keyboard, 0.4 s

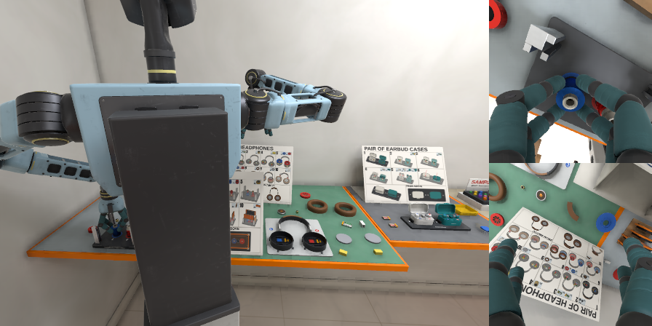R 45 211 937, 0 100 0, -93 0 -37, 112, tips 19 -66 131, 19 66 131, -19 66 131, -19 -66 131. L -506 542 740, -5 100 0, 91 5 42, 10, tips 20 13 130, 19 -13 130, -19 -14 130, -19 14 130. Base. Camera 590, 0 35 94, 100 0 0

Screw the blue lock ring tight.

L> i2 q47 x1 middle 0 1 -1
